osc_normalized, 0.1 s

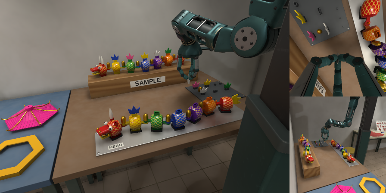R 398 172 901, 0 -5 -100, -90 43 -2, 3, tips 0 -10 152, 8 4 151, -10 6 151. Base. Camera -329 230 1187, 86 18 -47, 18 -98 -5

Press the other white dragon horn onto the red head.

[-0.116, 0.122, 0.021, 0.006, -0.002, 0.026, 0.82, 0.000, 0.000, 0.000, 0.000, 0.000, 0.000, 0.000, 0.000, 0.000, 0.000, 0.000, 0.000]
